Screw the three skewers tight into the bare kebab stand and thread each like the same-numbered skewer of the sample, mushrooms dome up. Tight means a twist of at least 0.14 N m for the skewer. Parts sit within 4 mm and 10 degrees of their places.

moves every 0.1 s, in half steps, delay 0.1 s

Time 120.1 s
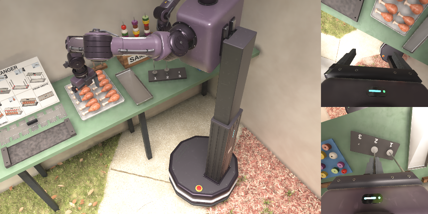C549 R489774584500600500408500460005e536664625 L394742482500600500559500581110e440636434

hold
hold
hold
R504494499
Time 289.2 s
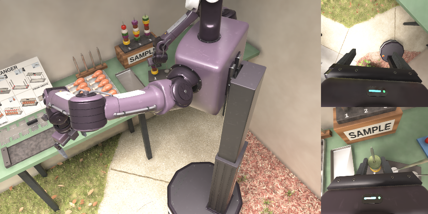C549 R468782584474571566593500537039e540683571 L394742405500600500549500587110e445636362

hold
hold
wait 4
R504500501
hold
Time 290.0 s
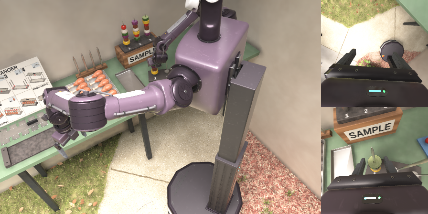C549 R468782584474571566593500537055e540683571 L394742405500600500549500587110e445636362

hold
R502498499
hold
R503498497
R509494485
R515490471
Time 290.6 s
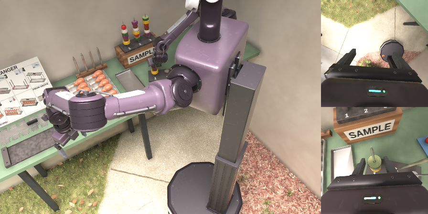C549 R469782584474571566593500537055e541683571 L394742405500600500549500587110e445636362

R527486454
R541484444500502500495
R565494454500506500500
R586508472500510500500
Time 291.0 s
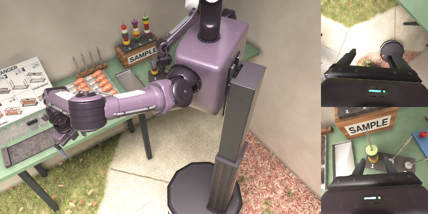C549 R476779573474571566593501536055e544685571 L394742405500600500549500587110e445636362

R606520493500512500500e543496505
R620530508500514500500
R625534513500514500500
R624534516500514500500
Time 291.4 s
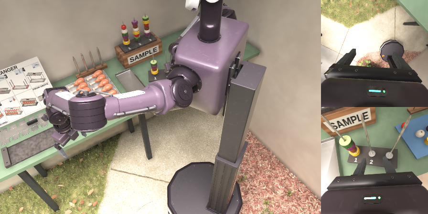C549 R499784572481571568596500526050e554685573 L394741405500600500549500587110e445636362

R619532519500514500500
R610530525499514498500e516470504
R581522533499510498500e551486499
R550514541500506500500e567496495
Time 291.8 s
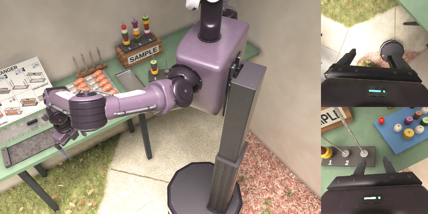C549 R524791577489571570599500516050e559677574 L394741405500600500549500587110e445636363

R539508546500504500500e556496494
R536506551500504500500e544496493
R536508575500506500500e551498489
R537510604501506502500e556498485
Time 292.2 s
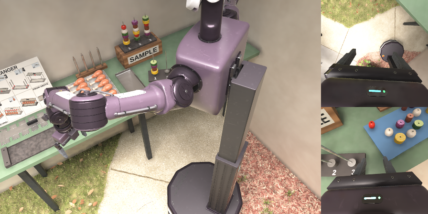C549 R532794589492571570599500512050e572675573 L394741405500600500549500587110e445636362

R536510608501504502500e546502486
R533510597500504500500e527504491
R524508568e511506495
R512504538e505508497
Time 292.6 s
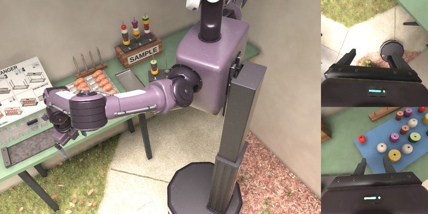C549 R539796611494571571600500509050e582676571 L394741405500600500549500587110e445636363

R508502514e498502501
Re498502501
hold
R501498498500502500500
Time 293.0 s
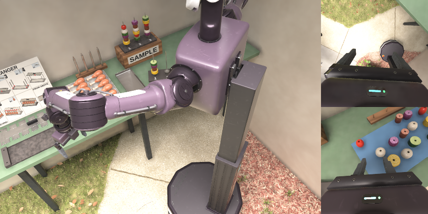C549 R540797615494571570600500509050e583677570 L394741405500600500549500587110e445636363

hold
hold
hold
hold
R501498496
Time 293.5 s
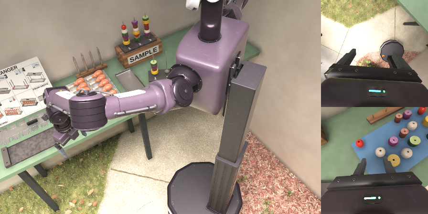C549 R540797615495571571600500508050e583677570 L394741405500600500549500587110e445636363

hold
hold
hold
R505498511500490500500
R511496526500482500500
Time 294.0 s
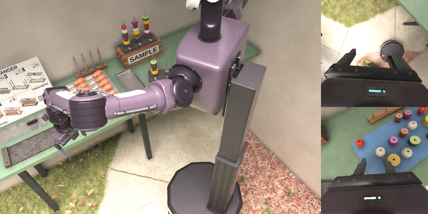C549 R540797614495571571600500508050e583677570 L394741405500600500549500587110e445636363

R517498543500472500500
R520498553501464502500
R520498546501468502500
R512500530500478500500
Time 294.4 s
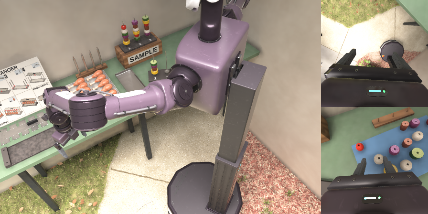C549 R543797623480571568596500528050e586675569 L394741405500600500549500587110e445636363

R505500513
hold
R501498498
hold
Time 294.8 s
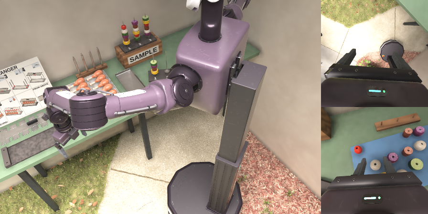C549 R544797628474571566593500537050e586675569 L394741405500600500549500587110e445636363

hold
hold
R501510498
R499522498
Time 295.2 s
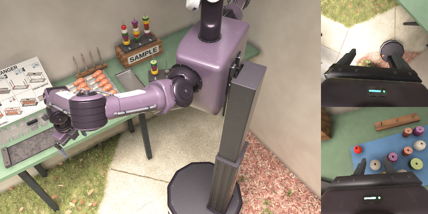C549 R544797628474571566593500537050e586675569 L394741405500600500549500587110e445636363

R500534500e482530501
R502540499e479536499
R505532497e478530502
R501518498
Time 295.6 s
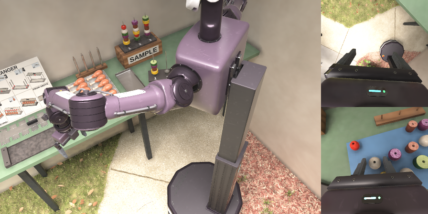C549 R544805628474571566593500537050e582681569 L394741405500600500549500587110e445636363

hold
hold
R501498498500500500479
hold
hold
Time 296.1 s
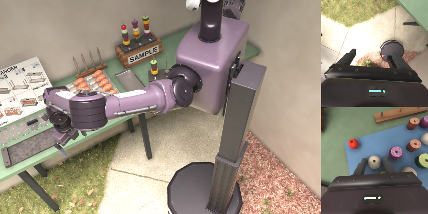C549 R544807628474571566593500537050e580684570 L394741405500600500549500587110e445636363

hold
hold
hold
hold
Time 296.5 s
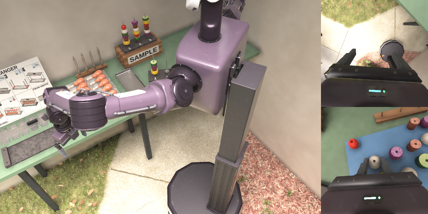C549 R544807628474571566593500537036e580684570 L394741405500600500549500587110e445636363

hold
R502486499501500502492
R501470498
R495448487
R488428470
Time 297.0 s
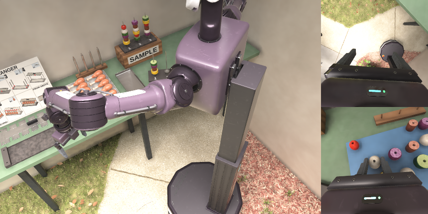C549 R544804628474571566593501537036e582681569 L394741405500600500549500587110e445636363

R478420448
R469416429
R462414417
R459414412500498500500
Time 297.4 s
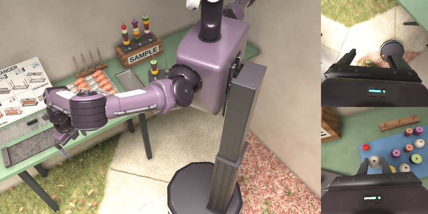C549 R540787617474571566593500537036e594669566 L394741405500600500549500587110e445636363

R458416410
R460416409
R458418410
R453424415e518496483
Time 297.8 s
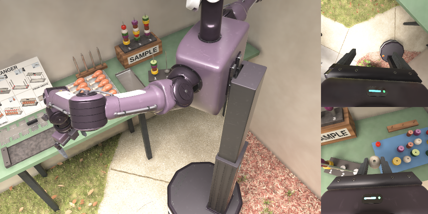C549 R531768598473571565593500537036e603660560 L394741405500600500549500587110e445636363

R442444434
R432462452
R424480468
R422492485
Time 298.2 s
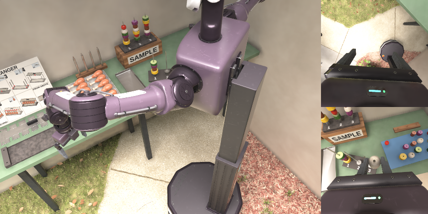C549 R518755582473571566593500538036e603662560 L394741405500600500549500587110e445636363

R422498495
R412500496
R397500494
R388500492
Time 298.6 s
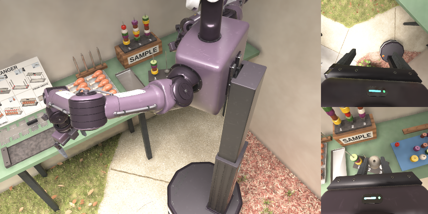C549 R498754580472571565592501538036e580671572 L394741405500600500549500587110e445636363

R392502489e359528505
R411500490
R440498493
R470500495
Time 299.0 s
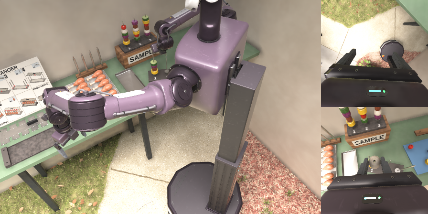C549 R475754578473571566593500537036e551677574 L393742405500600500549500587110e445636362

hold
hold
hold
R502500499
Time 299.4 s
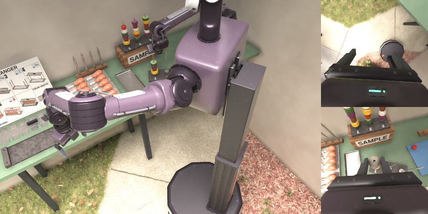C549 R470754578473571566593500537036e546678573 L394741405500600500549500587110e445636362

hold
R500498500
R500500506
R498502515
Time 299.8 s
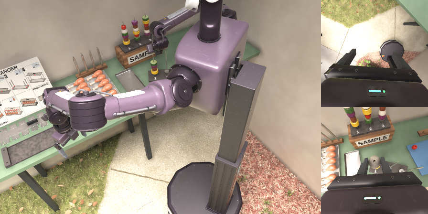C549 R470754578473571565593500537036e546678573 L393742405500600500549500587110e445636362

R496508524
R495512528500500500500
R497520519
R498528509
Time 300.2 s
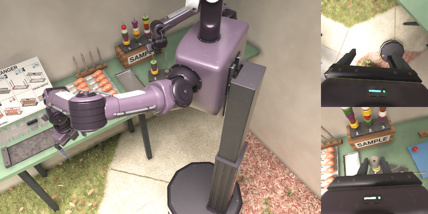C549 R469756583474571566593500537036e548678574 L394741405500600500549500587110e445636362

R501544502
R502560499
R502570499
R502570499
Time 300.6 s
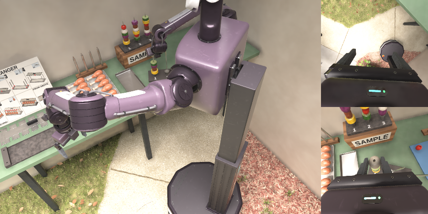C549 R468766584474571566593500537036e547681573 L394741405500600500549500587110e445636362

R502548499
R502524499
R501508498
R501502498500500500504
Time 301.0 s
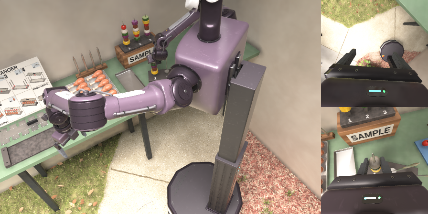C549 R468777584474571566593500537035e545684572 L394741405500600500549500587110e445636362

hold
hold
hold
hold
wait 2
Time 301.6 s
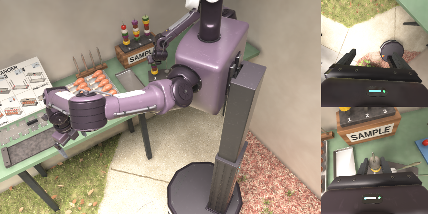C549 R468778584474571566593500537035e545684572 L394741405500600500549500587110e445636362

R502498499500500500517
hold
hold
hold
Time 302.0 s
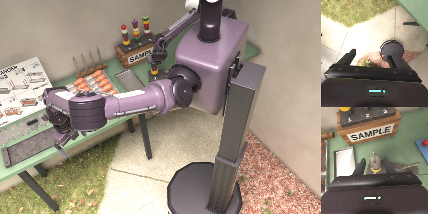C549 R468778584474571566593500537053e545684572 L394742405500600500549500587110e445636362

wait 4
R504500501
hold
hold
hold
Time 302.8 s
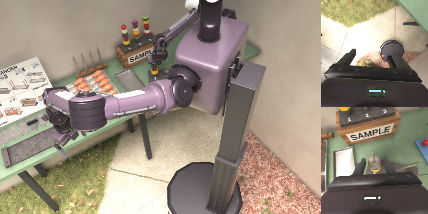C549 R468778584474571566593500537053e545684572 L394742405500600500549500587110e445636362

R507494488e492496500
R515490471
R529486451
R545488441501500502492
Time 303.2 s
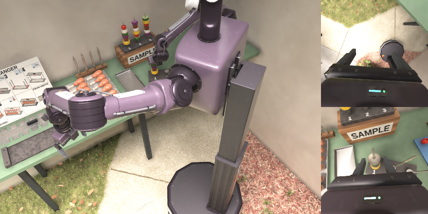C549 R471776580474571566593500537053e545683572 L394742405500600500549500587110e445636362

R566500452501498502500
R586518472500496500500
R591530493500496500500
R588536506500494500500e538454511
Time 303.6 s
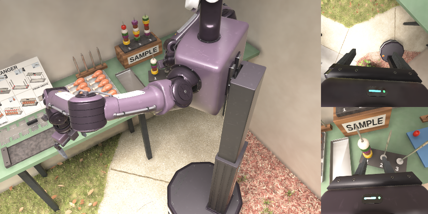C549 R486778571472571565592500539045e553683573 L394742405500600500549500587110e445636362

R583536510e529462507
R570528509498496501500e517472504
R561524505e527496499
R559524503500496500500e546518494
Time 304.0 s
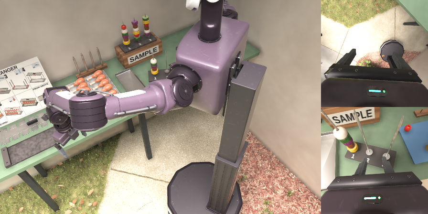C549 R502785573470571564591500542045e559675575 L394741405500600500549500587110e445636363

R565524510e549524491
R571528527501496502500e553516490
R574530547501496502500e559512487
R555524579501496502500e566498485
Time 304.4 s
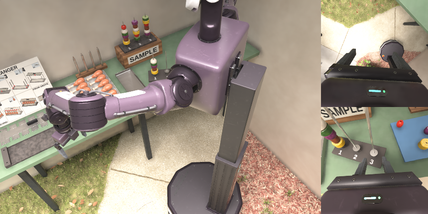C549 R517791577469571563590500544045e570678573 L394742405500600500549500587110e445636362

R529514606e560492484
R511508621e542492487
R506504627500500500500e517492495
R504502627e498498501
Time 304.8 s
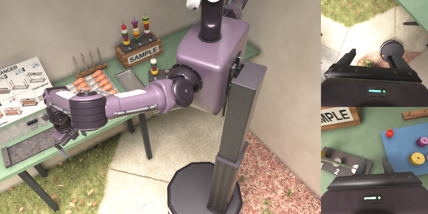C549 R522795601467570563589500546045e582677570 L394741405500600500549500587110e445636363

R501502626
R503504615
R501504601
R504504571
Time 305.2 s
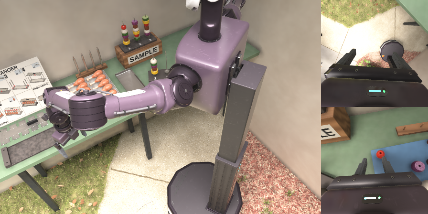C549 R522796629467571563589501546045e580678571 L394741405500600500549500587110e445636363

R503502543
R500500516
R501498502
hold
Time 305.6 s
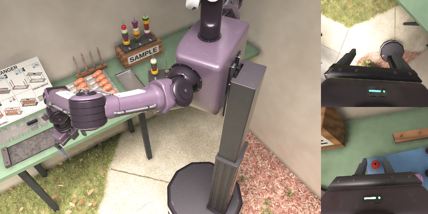C549 R522797637467571563589501546045e576681571 L394741405500600500549500587110e445636363

hold
R501498498500498500500
hold
R502504499
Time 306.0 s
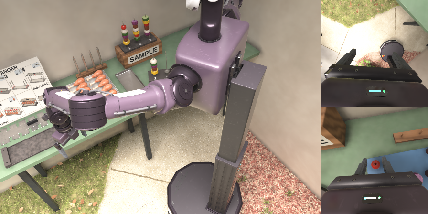C549 R522797637467571563589500546045e576681571 L394741405500600500549500587110e445636363

R501514498
R501528496499500498500
R503538497
R501536498
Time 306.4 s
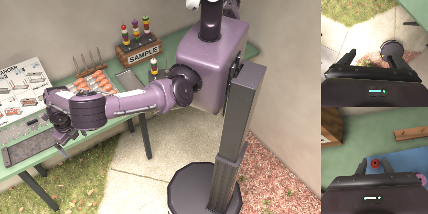C549 R522802637467571562589500546045e574684571 L394741405500600500549500587110e445636363

R501524498
R502512499
hold
hold
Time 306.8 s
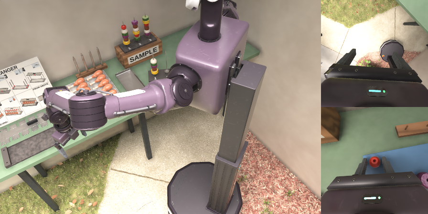C549 R523807637467571562589500546045e570688570 L394741405500600500549500587110e445636363

R501498496500500500480
R501498498
hold
hold
hold
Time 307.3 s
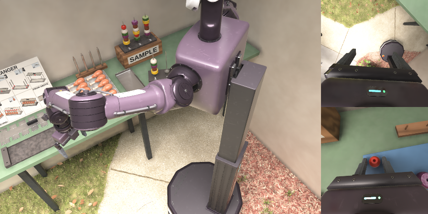C549 R523807637467571562589500546045e570689570 L394741405500600500549500587110e445636363

hold
hold
hold
R501498498502500499493
R501496498502500499504
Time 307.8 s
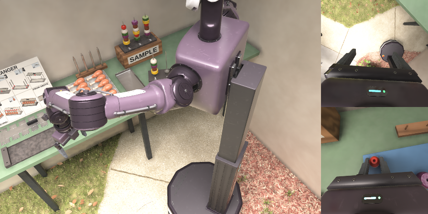C549 R523807637467571562589500546030e570689570 L394741405500600500549500587110e445636363

R501486498
R501468496
R502446483
R501430465501502502500
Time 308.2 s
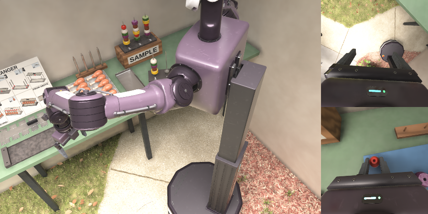C549 R523804637468571563589499546029e572686571 L394741405500600500549500587110e445636363

R501420440
R501416415500504500500
R501416401500504500500
R500418395501504502500
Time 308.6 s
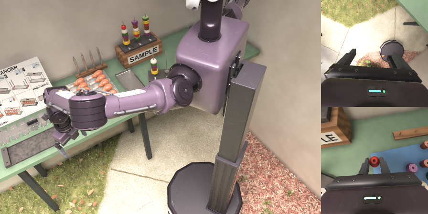C549 R523787624469571564590499544030e587673569 L394741405500600500549500587110e445636363

R500420395e558464470
R500420395500504500500e557470467
R498420395500504500500e549474465
R493424401500504500500e536480472
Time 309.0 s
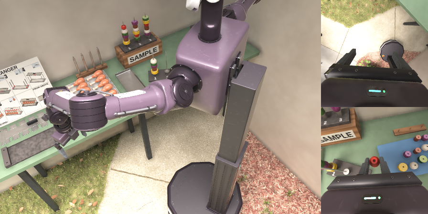C549 R523769601470571564591500542030e601664562 L394741405500600500549500587110e445636363

R472440416500504500500
R446458435500504500500
R432480460
R428494484500502500500
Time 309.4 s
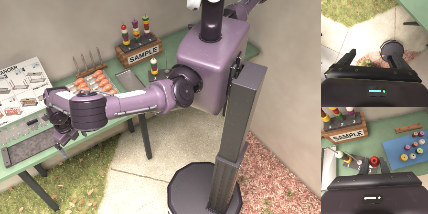C549 R517755582472570565592500539030e603663560 L394741405500600500549500587110e445636363

R428500494
R420500496
R408498495
R397500492500504500500
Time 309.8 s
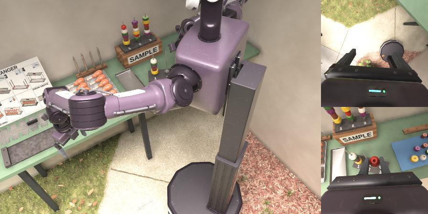C549 R499755580472570565592500539030e580670572 L393741405500600500549500587110e445636363

R392502489
R402502488499504498500
R432500491
R462498495
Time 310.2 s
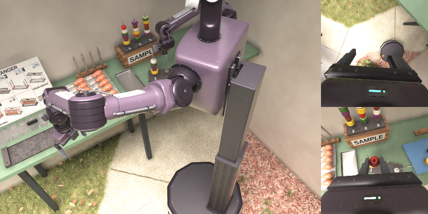C549 R476755578474571566593500537030e550677574 L393742405500600500549500587110e445636362

R487498499
hold
hold
hold
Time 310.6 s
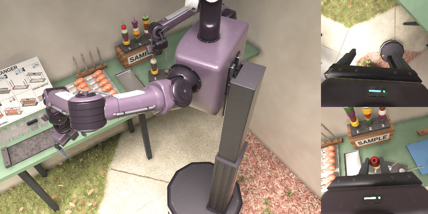C549 R470755577474571566593500537030e544678573 L394741405500600500549500587110e445636362

R499502511
R495504520
R497508528
R497514530
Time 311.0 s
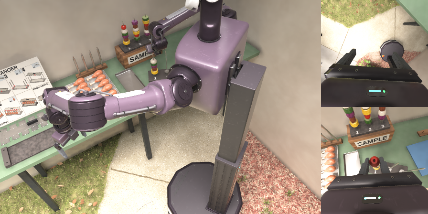C549 R469755580474571566593499537030e545678573 L393742405500600500549500587110e445636362

R499524521
R502536508
R502554501e489510497
R502566499
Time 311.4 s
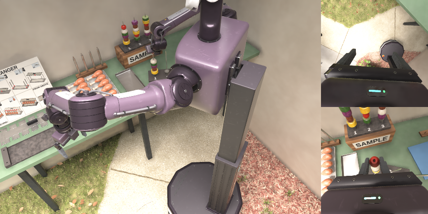C549 R468761584474571566593500537030e547679573 L394741405500600500549500587110e445636362

R502550499
R504528499
R504512499
hold
